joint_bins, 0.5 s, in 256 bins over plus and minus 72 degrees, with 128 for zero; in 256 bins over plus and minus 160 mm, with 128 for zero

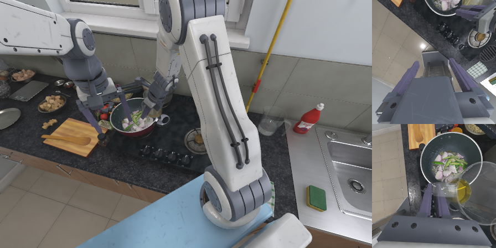R joints 4 34 117 70 24 82, 748 -125 268, 34 36 -87, 52 -84 -15, 10. L joints -31 13 106 0 61 31, 609 -9 425, 0 0 -100, 0 -100 0, 80. Torso joints 905. Camera 227 -38 802, 56 -32 -77, -50 -87 0

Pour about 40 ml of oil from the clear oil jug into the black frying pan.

130 143 96 115 167 166 0 128 128 128 128 128 128 255 128
